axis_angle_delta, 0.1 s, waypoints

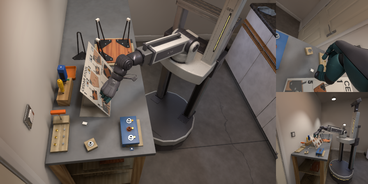R 681 -66 236, 14 -21 -97, 95 32 7, 4, tips 17 30 103, 18 62 104, 6 36 85, -8 31 77, -18 32 69. Base. Camera 1139 450 1192, -50 -36 -79, -65 76 7

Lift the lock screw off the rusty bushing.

position: -1.3 8.1 -6.4; rotation: -0.20 0.06 0.98 13.4; gripper: 0.7; thumb: 0.0 -0.1 0.1; index: 0.0 0.4 0.2; middle: 0.1 0.1 0.2; ring: 0.0 0.0 0.0; little: 0.1 0.1 0.1
base: 0.0 0.0 0.0
